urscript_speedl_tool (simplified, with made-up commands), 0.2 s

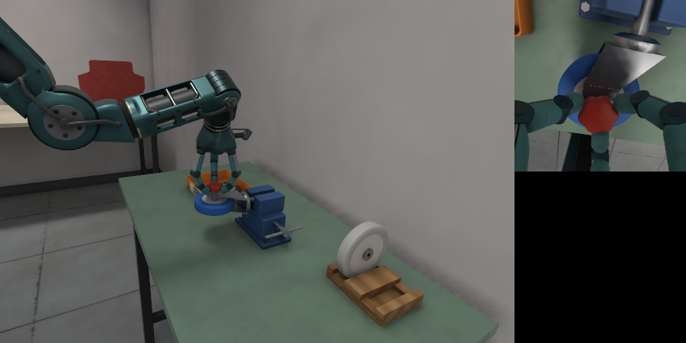R -84 299 665, -1 100 -1, 19 -1 -98, 33, tips 0 -27 152, 21 12 151, -21 12 152. Base. Camera 446, 2 36 93, 100 -6 0

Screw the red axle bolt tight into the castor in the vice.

speedl(in_tool([0.002, -0.003, 0.000, -0.01, 0.01, 2.12]), a=5)
rq_move(223)
set_thumb([0.000, -0.004, 0.001])
set_index([0.004, 0.004, 0.003])
set_middle([-0.010, 0.004, 0.005])
set_base([0.000, 0.000, 0.00])
